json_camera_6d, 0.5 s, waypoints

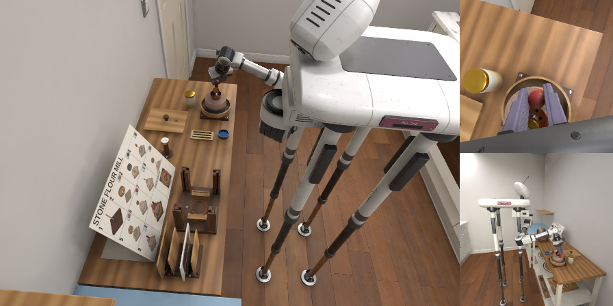R -69 -361 1483, -24 28 93, 89 -32 32, 22. Base. Camera 1073, 5 -63 -77
{"arm": {"position": [-0.069, -0.361, 1.483], "rotation": [-0.391, -0.905, 0.168, 0.889, -0.324, 0.324], "gripper": 0.022}, "base": [0.000, 0.000, 0.000]}

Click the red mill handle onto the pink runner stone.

{"arm": {"position": [-0.071, -0.358, 1.488], "rotation": [-0.395, -0.900, 0.182, 0.888, -0.324, 0.326], "gripper": 0.001}, "base": [0.000, 0.000, 0.000]}
